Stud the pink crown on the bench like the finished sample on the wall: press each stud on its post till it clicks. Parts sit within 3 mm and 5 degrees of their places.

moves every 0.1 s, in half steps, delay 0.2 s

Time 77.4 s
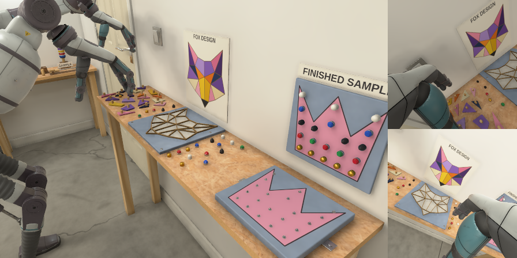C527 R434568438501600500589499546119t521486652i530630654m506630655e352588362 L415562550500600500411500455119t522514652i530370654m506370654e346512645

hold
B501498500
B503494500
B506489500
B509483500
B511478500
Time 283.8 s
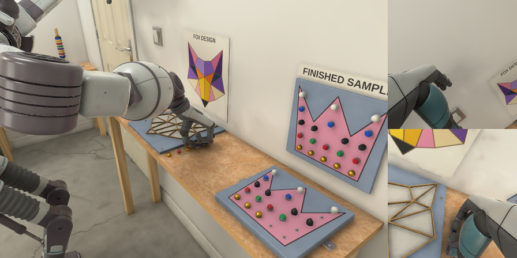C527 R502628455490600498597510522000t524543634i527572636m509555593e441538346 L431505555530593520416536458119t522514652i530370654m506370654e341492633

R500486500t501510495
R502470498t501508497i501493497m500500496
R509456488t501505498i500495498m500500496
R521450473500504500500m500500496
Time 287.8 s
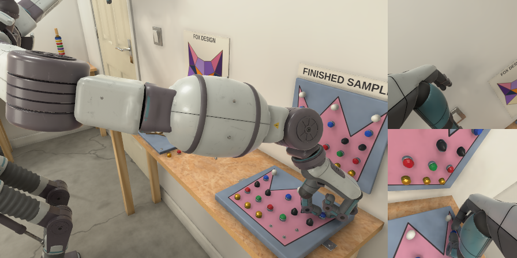C527 R574623363491600503595509471000t524543633i527572635m509556579e444538349 L431505555530593520416536458119t522514652i530370654m506370654e341491633

R500500500t500501499i500499499
R500498500t500499500i500501500
hold
Rt500498500i500501500
Rt500497500i499503500m500499503
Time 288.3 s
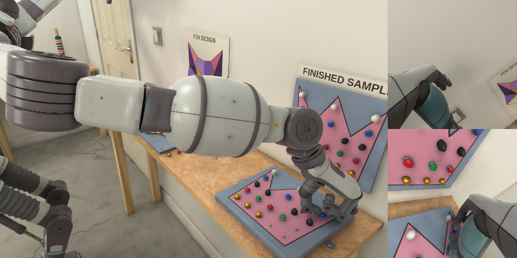C527 R574623363491600503595509471001t524542633i527573635m509556579e444538348 L431505555530593520416536458119t522514652i530370654m506370654e341491633

Rt500496500i499505500m500499507
R502498500m500498509
R500496500m500499509
R500492502m500500506
R500486500t500504500i500498500m500501505
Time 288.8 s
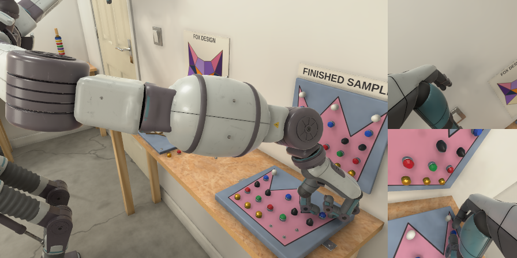C527 R574622363491600503595509471007t524539633i526578635m509554587e444538348 L431505555530593520416536458119t522514652i530370654m506370654e341491633

R500486498t501506500i501495500
R498488496i501495500
R498492498498500496500t500503500i500495500
R498496498498500492500t500502500i501495500
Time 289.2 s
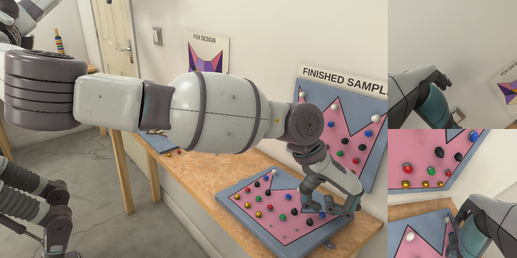C527 R574620362491600503595509471000t524543633i527574636m509554593e443537348 L431505555530593520416536458119t522514652i530370654m506370654e341491633

R498500498498500492500t500502500i501495500
R498502500498500492500t500503500i501495500
R500504502498500492500t500504500i500495500
R500506500498500494500t500504500i500497500
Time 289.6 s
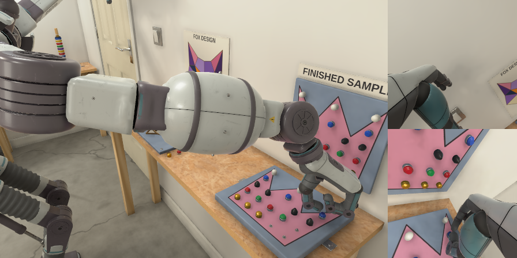C527 R574619362496600501596504471000t524545633i528569636m509554593e440538345 L431505555530593520416536458119t522514652i530370654m506370654e341491633

R500510498t500504500
R498516498t500501499i500498499
R498522500t500501498i500497498m500500497
R498530500t501503498i501496498m500499496
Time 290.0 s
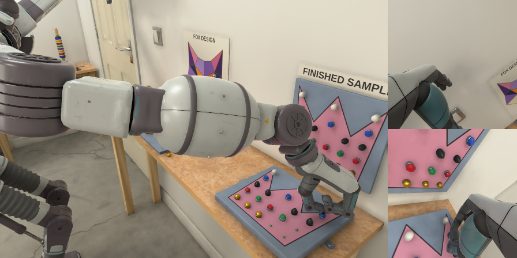C527 R574621362500600500596500471000t524549634i528566636m509554593e440538345 L431505555530593520416536458119t522514652i530370654m506370654e341491633

R498536498t501506498i501494498m500499496
R498542498t501508498i501492498m500500496
R498542498t501507498i501492498m500500496
Rm500500496
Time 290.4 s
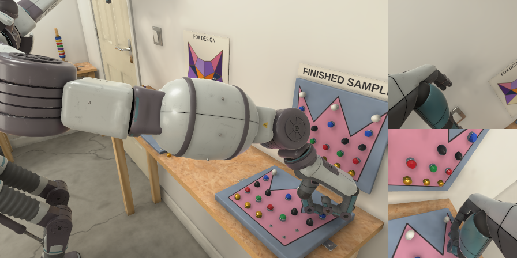C527 R574622362501600500596499471000t524549631i528565633m509554589e440539345 L430504556530593520416536458119t522514652i530370654m506370654e341491633

Rm500500496
hold
R498538498m500500496
R498524498
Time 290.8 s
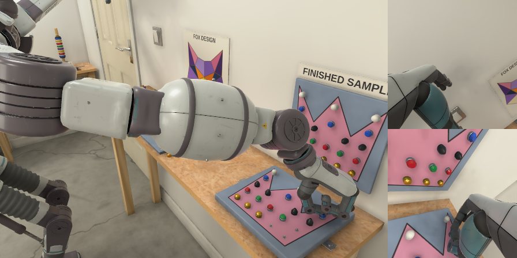C527 R574622362501600500596499471000t524549631i528565633m509554584e440539345 L430505556530593520416536458119t522514652i530370654m506370654e341492633

R496504498i501493499
R492478504t500500503i499501505m500500502
R481456517t497484512i497517511m500500508e483484483
R460450538500502498500t497469515i494534514
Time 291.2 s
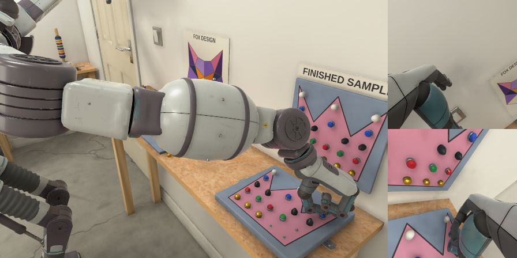C527 R574621362500600500596500471000t524549632i528564634m509554581e439539344 L431505555530593520416535458119t522514652i530370654m506370654e341492633

R438464557t496470512m500501508
R427486565498502498500t498481506i497520505m500501506
R427498569498502498500t500492502
R427504571500502498500t501496501
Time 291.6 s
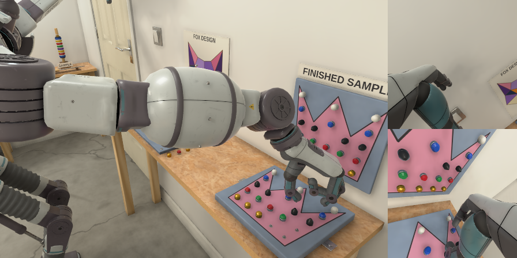C527 R564613371502600500595498470035t520520648i522597649m509554590e431537337 L431504555530593520416536458119t522514652i530370654m506370654e340492633

R427502571
R425500571500502500500
R425500571500502500500
R425502571500502500500t501500500
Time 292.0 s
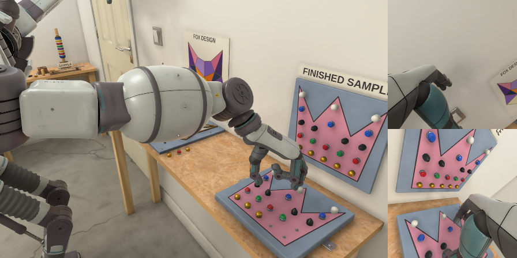C527 R548613387504600499595496468043t520515650i522602651m509555593e424539332 L431505555530593520416535458119t522514652i530370654m506370654e341492633

R427502571500502500500
R427502571500502498500t499500500
R425502571t499500500
R425502571498502500500
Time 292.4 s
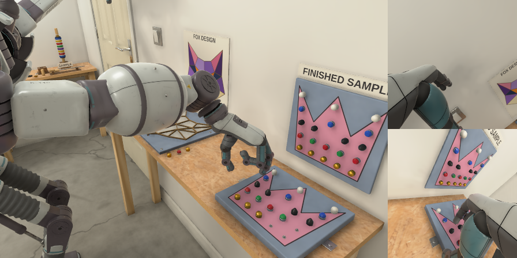C527 R531613402506600498594494467043t521515650i522602651m509555593e422539331 L431505555530593520416535458119t522514652i530370654m506370654e341492633

R425502571498504500500
R427502571
R427504571500502500500e527492519 Le498500500
R427504569
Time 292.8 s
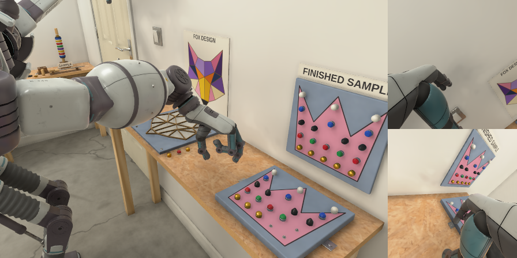C527 R515613417508600497593492465043t520515650i522602651m509555593e425540333 L431505555530593520416536458119t522514652i530370654m506370654e341492633

R423502571498502498500
R435506563498502498500
R448510550
R460510538
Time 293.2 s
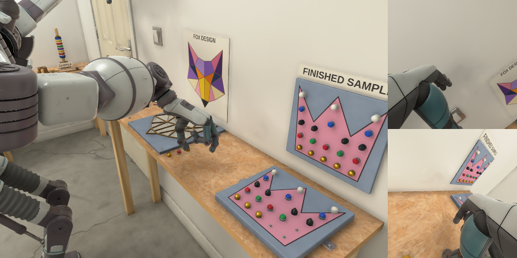C527 R499613432510599496592489464043t520515650i522602651m509555593e432538338 L431505555530593520416536458119t522514652i530370654m506370654e340491633

R471508527
R485504515
R496502504500502500500
R500500500
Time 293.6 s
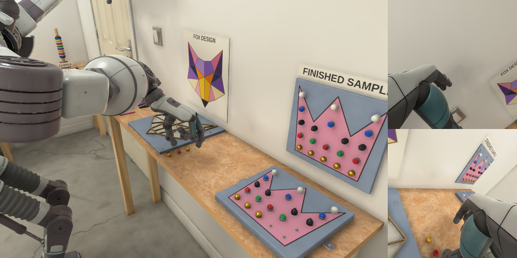C527 R492615440510599496592490463043t520515650i522602651m509555593e437538342 L431505555530593520416536458119t522514652i530370654m506370654e340491633

hold
R502502502
R507510512
R509520522e527496525
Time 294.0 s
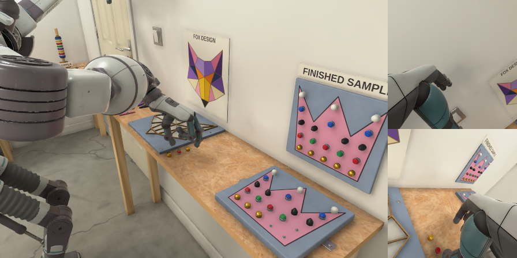C527 R491615440510599496592489462043t520515650i522602651m509555593e437538342 L431505555530593520416536458119t522514652i530370654m506370654e340492633

R509522524e527494523
R507520516
R502520508
R500518502
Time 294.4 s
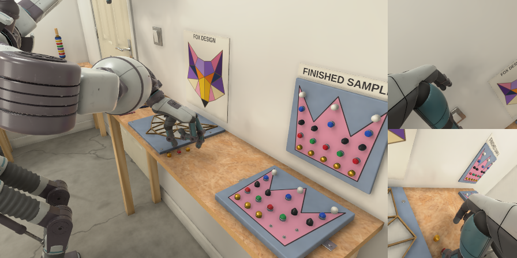C527 R493619444510599496592489462043t520515650i522602651m509555593e442538347 L431505555530593520416536458119t522514652i530370654m506370654e340491633

R498512498500498500500
R498510498
R500506500
R502504498
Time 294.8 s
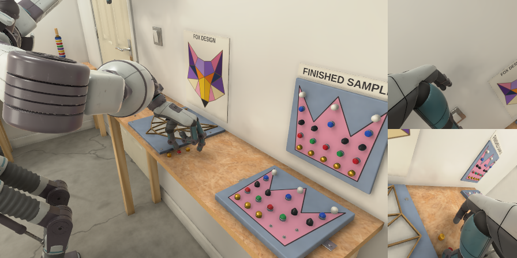C527 R493622444510599496592489463043t520515650i522602651m509555593e443539348 L431505555530593520416536458119t522514652i530370654m506370654e340491633

R504502494
R506500490
R507500488
R509500488
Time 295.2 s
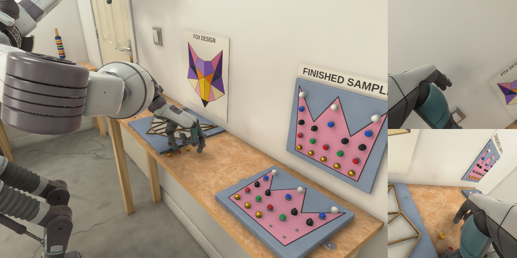C527 R494623443510599496592490463043t520515650i522602651m509555593e442539347 L431505555530593520416536458119t522514652i530370654m506370654e340491633

R509500488
R509500488
R509500486
R507498488
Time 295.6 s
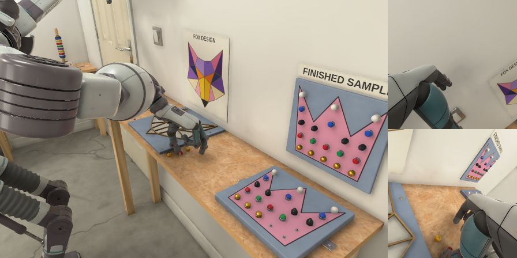C527 R496623441510599496592490463043t520515650i522602651m509555593e440539345 L431505555530593520416536458119t522514652i530370654m506370654e340491633

R504488494
R500478500t501501498i500498497
R498476502500496500500t502505490i501495491
R496482502500492502500t503509484i502492486
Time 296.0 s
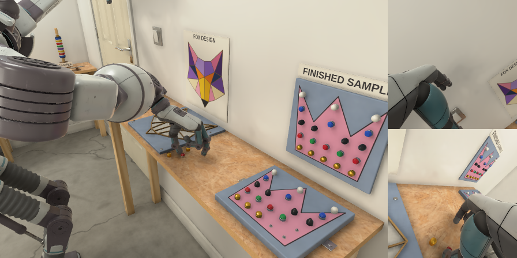C527 R497622439510599496592490463043t520515650i522602650m509555593e438539343 L431505555530593520416536458119t522514652i530370654m506370654e340491633

R494490498500484504500t503510487i503491489
R494494496500478504500t502510493i502491494
R492498496500474504500t500510498i501491498
R490498496500470504500t500507499i501491499
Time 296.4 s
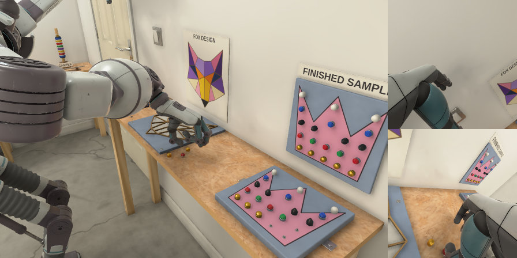C527 R496618439508600497595491472027t524525634i524591636m509555593e434539339 L431505555530593520416535458119t522514652i530370654m506370654e340491633

R490500496500470504500i501495500
R492500496502470504500t500504500i500495500
R492500496502470506500t500504500i500499500
R492500496502472506500t500498500i500497499m500500499
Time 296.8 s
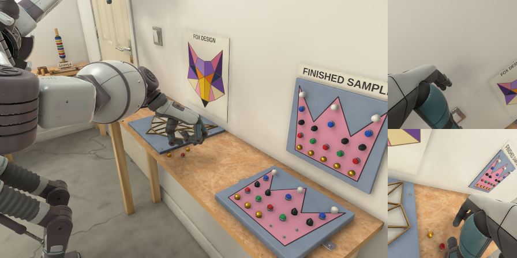C527 R494618438506600498600494493014t524534633i526582635m509555593e426540333 L431505555530593520416536458119t522514652i530370654m506370654e340491633

R492502496502472506500t500497500i500499500
R492502496500470504500t500501500i500498500
R492504498500470504500t500504500
R492504498502474504500m500500501
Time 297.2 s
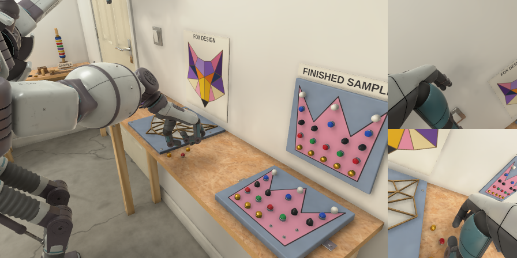C527 R492618438502600499598498519012t524534633i526579635m509555592e419540329 L431505555530593520416536458119t522514652i530370654m506370654e340491633

R496502498502484504500t500501499i500498499m499500500
Rt500503498i501495498m500500497
Rt500501500i500500501m499500500
Rt500501500i500499500m500500501
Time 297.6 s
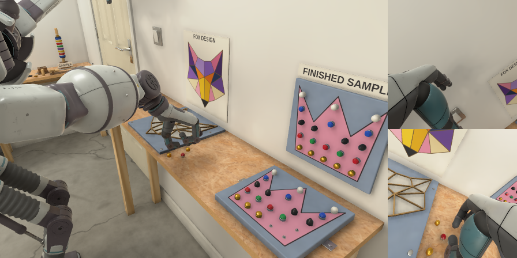C527 R491619437500600500595500531008t524538633i526577635m508555593e415541327 L431505555530593520416536458119t522514652i530370654m506370654e340491633

R498502500500498500500t500500501i500503501
R498502504500490500500
R498502506500484500500
R500500504500488500500
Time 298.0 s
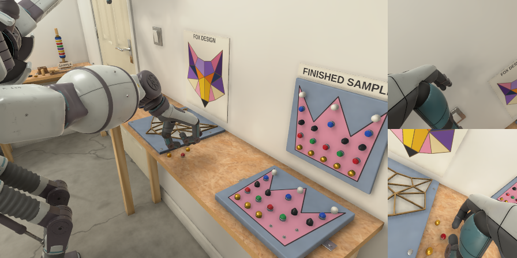C527 R490619437500600500595500533007t524539633i527577635m508554593e415541327 L431505555530593520416536458119t522514652i530370654m506370654e340491633

hold
R500500500
hold
R500504502
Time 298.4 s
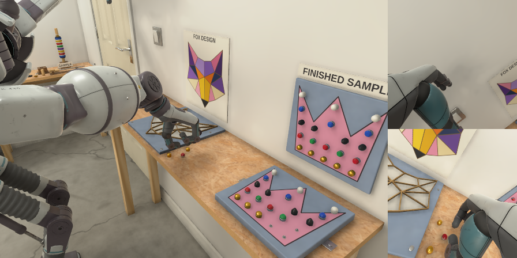C527 R490619438500600500592500539007t524539633i527578635m508555593e415541327 L431505555530593520416536458119t522514652i530370654m506370654e340491633

R496520506
R494536510
R496538508
R498534502
R500524500
